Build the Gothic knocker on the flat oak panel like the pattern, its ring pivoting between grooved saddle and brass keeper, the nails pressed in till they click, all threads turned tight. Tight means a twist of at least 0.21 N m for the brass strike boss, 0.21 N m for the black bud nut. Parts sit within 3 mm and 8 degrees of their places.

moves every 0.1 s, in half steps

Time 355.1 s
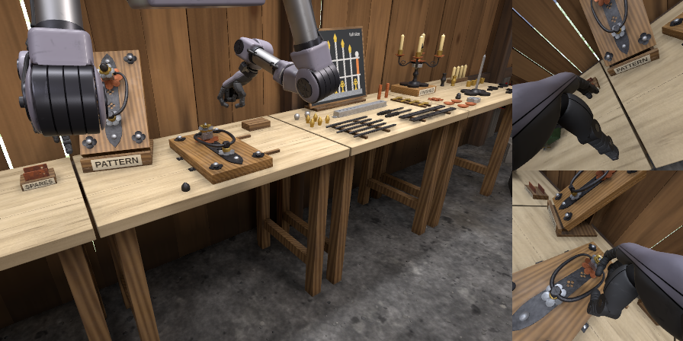C525 R481577544496599490417503555014t516526608i523566610m505543574r489540566l473538559e541542470 L376573451500600500561500421096t515512623i526394624m505394625r489460566l473462559e436527364

R587476436511500496500
R585480435511500496500
R587484436509500495500
R577490444508500497500
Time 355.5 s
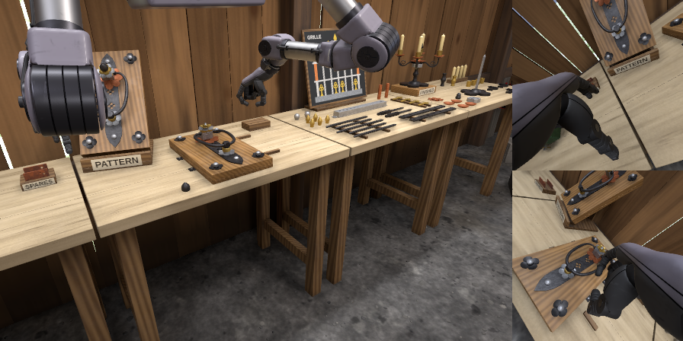C525 R499573530500600498417501555014t516526608i523566610m505543574r489540566l473538559e573521462 L376573451500600500561500421096t515512623i526394624m505394625r489460566l473462559e436527364

R557500457507498499500
R531506473
hold
R503502499
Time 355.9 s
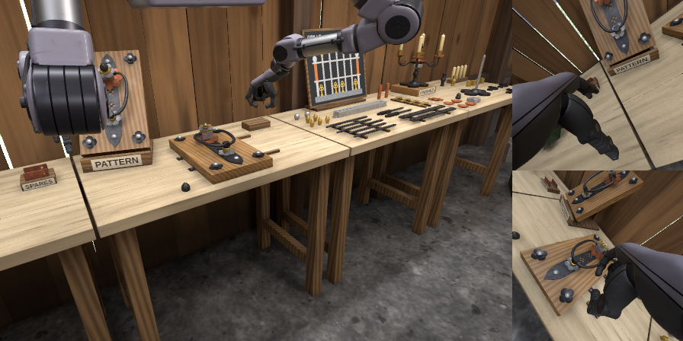C525 R505573526499600500416500555014t516526608i523566610m505543574r489540566l473538559e586505462 L376573451500600500561500421096t515512623i526394624m505394625r489460566l473462559e436527364

hold
hold
B500496500
B499487500
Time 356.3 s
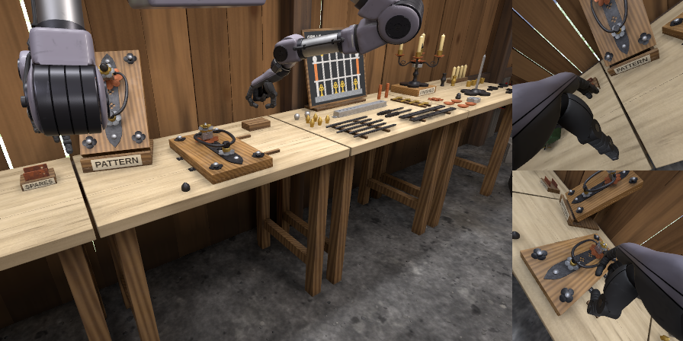C525 R505574526500600500416500555014t516526608i523566610m505543574r489540566l473538559e586505462 L376573451500600500561500421096t515512623i526394624m505394625r489460566l473462559e437527365

B497476500
B496465500
B495456500
B494447500
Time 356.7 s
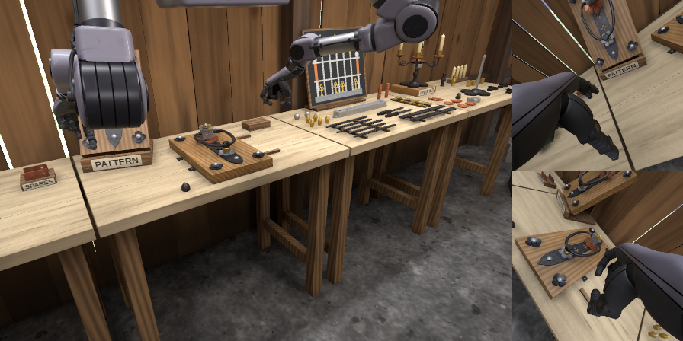C525 R520574533500600500416500555014t516526608i523566610m505543574r489540566l473538559e599505468 L390573458500600500561500421096t515512623i526394624m505394625r489460566l473462559e449527371

B493440500
R504498502 B493436500
B493435501
B493433501
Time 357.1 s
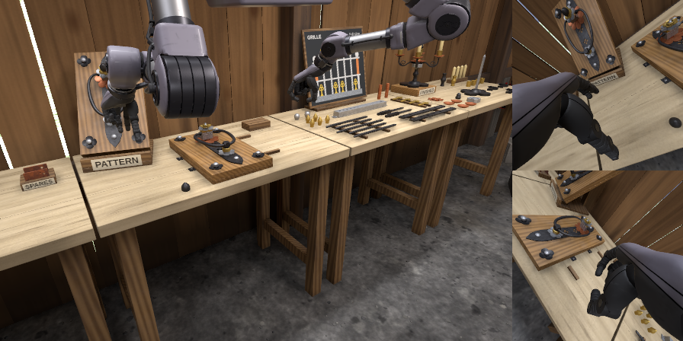C525 R546573545500600500416500555014t516526608i523566610m505543574r489540566l473538559e624505480 L416573470500600500561500421096t515512623i526394624m505394625r489460566l473462559e474527382

B493437500
B493439500
B494445500
B495452500
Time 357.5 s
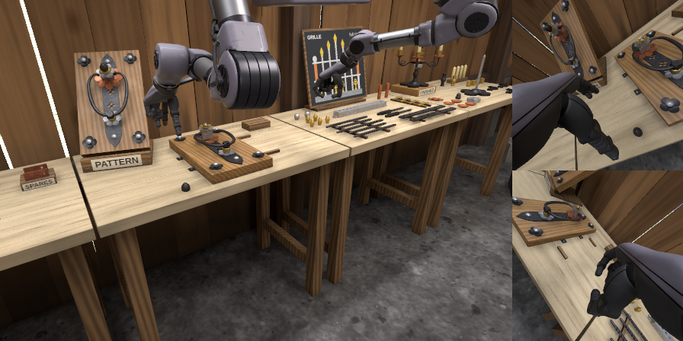C525 R569573556500600500416500555014t516526608i523566610m505543574r489540566l473538559e647505492 L440573481500600500561500421096t515512623i526394624m505394625r489460566l473462559e498527394

B496462500
B497471500
B498483500
hold
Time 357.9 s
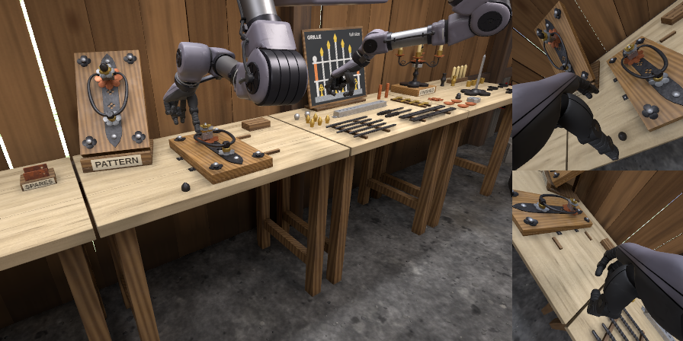C525 R579573561500600500416500555014t516526608i523566610m505543574r489540566l473538559e659505497 L449573485500600500561500421096t515512623i526394624m505394625r489460566l473462559e510527399

hold
hold
hold
hold
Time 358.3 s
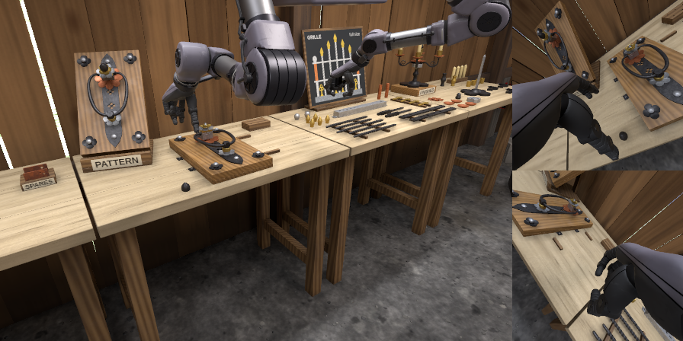C525 R578573560500600500416500555014t516526608i523566610m505543574r489540566l473538559e659505497 L449573485500600500561500421096t515512623i526394624m505394625r489460566l473462559e509527399

hold
L492530494502492501500t500498501i499506501m500502500
L484564488502484501500t500495501i499509501m500506500
L479588483501482503500t500492501i499511501m500509500
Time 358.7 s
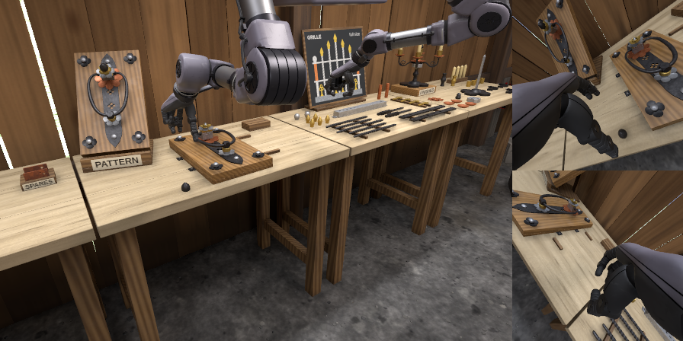C525 R578573560500600500416500555014t516526608i523566610m505543574r489540566l473538559e659505497 L446582483500600501567501425094t515509624i525402625m505397625r489460566l473462559e510526399

L479598483503482504500t500490501i499510500m500510500
L487602487503486504500t500489500i499510500m500511500
L491596491502490501500t499489500i499511500m500511500
L496574496t499489500i499511500m500511500
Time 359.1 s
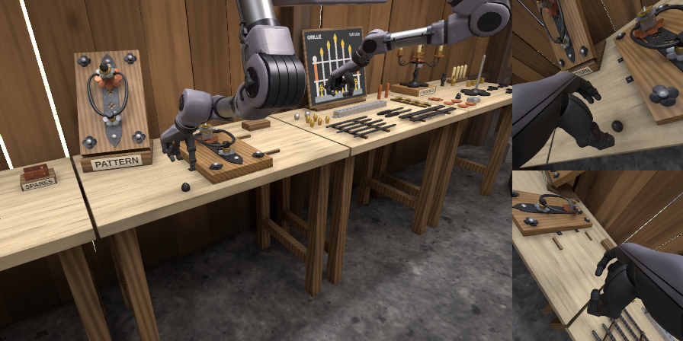C525 R578573560500600500416500555014t516526608i523566610m505543574r489540566l473538559e659505497 L444603481499600502573502432068t515496624i524415625m505411625r489460566l473462559e510529402

L496550498t500489500i499511500m500511500
L498524499499498502500t500489500i499510500m500511500
Lt500490500i500505500m500511500
Lt500497500i500504500m500505500
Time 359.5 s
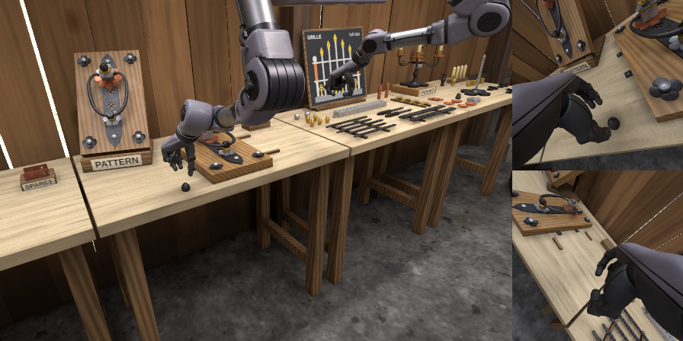C525 R578573560500600500416500555014t516526608i523566610m505543574r489540566l473538559e659505497 L443608481498600502574503433043t515483624i523425625m505424625r489460566l473462559e510531405

Lt500497500m500504500
Lt500501500i500501500m500501500
Lt500496499i500503499m500503499
Lt500499500i500499500m500501500
L498500499t500497500i500501500m500501500
Lt501492499i500503500m500503499r500499499l500500499
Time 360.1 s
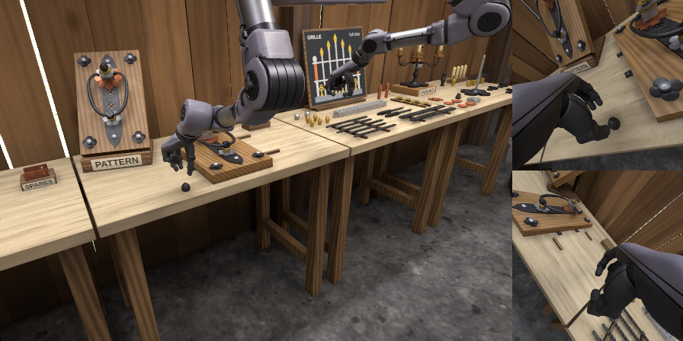C525 R578573560500600500416500555014t516526608i523566610m505543574r489540566l473538559e659505497 L443607481498600502574503433039t515481624i523427625m505427625r489460566l473462559e509531405

Lt500499500i500499500m500499500r500500501l500500501
Lr500500501
Lm500498501r500500501l500500501
L500512500i500499500
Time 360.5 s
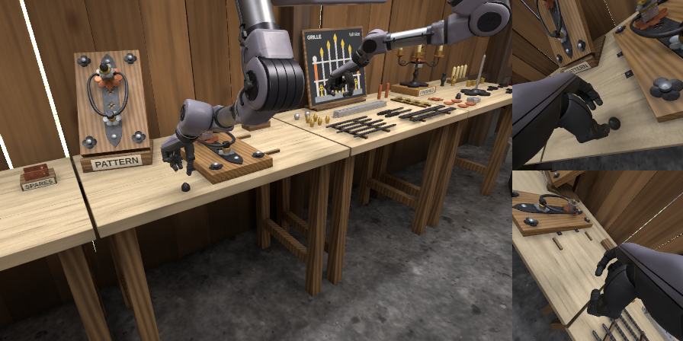C525 R578573560500600500416500555014t516526608i523566610m505543574r489540566l473538559e659505497 L443607481498600502574503433037t515479624i523426625m505427625r489460566l473462560e509531405

L500538500
L500554500503500499500
L500554500
L499544497
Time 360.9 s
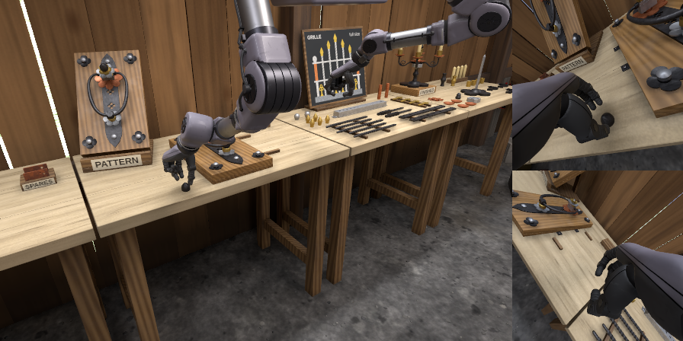C525 R578573560500600500416500555014t516526608i523566610m505543574r489540566l473538559e659505497 L443617481498600503574503433038t515480624i523426625m505427625r489460566l473462560e508533408

L501534498
L500524500t500496500i500503500m500504500
Lt500495500i500505500m500505500
L500502500t500495500m500505500
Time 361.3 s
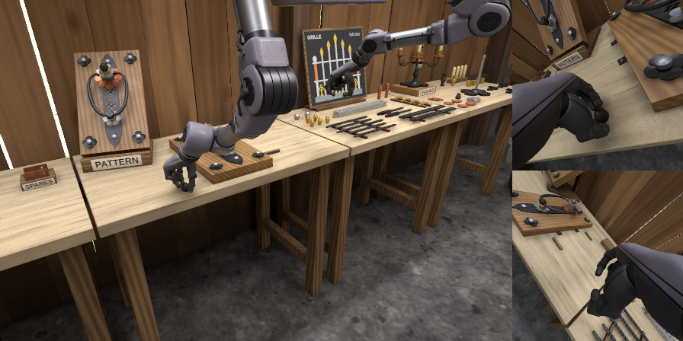C525 R578573560500600500416500555014t516526608i523566610m505543574r489540566l473538559e659505497 L443622481498600503574503433033t515477624i523429625m505430625r489460566l473462560e507534410

Lt500496500i500505500m500505500
Lt500496500i500505500m500505500
Lt500496500i500505500m500505500
Lt500496500i500505500m500505500
